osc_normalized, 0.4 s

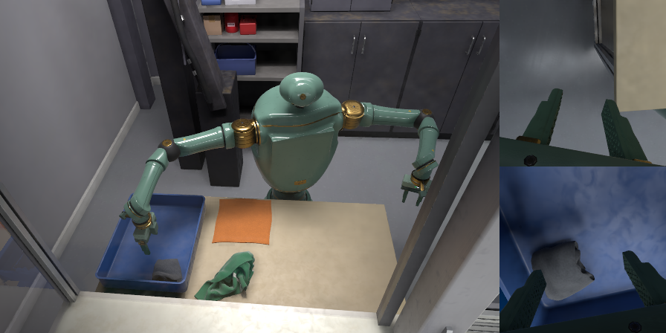R 356 -685 143, 0 0 -100, -94 34 1, 84. L 425 393 141, 1 0 -100, -60 -80 0, 44. Base. Camera 1285 -449 1334, -72 14 -68, 22 97 -4

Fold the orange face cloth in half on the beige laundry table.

[0.000, 0.000, 0.000, 0.000, 0.000, 0.000, -0.53, 0.000, 0.000, 0.000, 0.000, 0.000, 0.000, 0.20, -0.347, -0.285, -0.149]
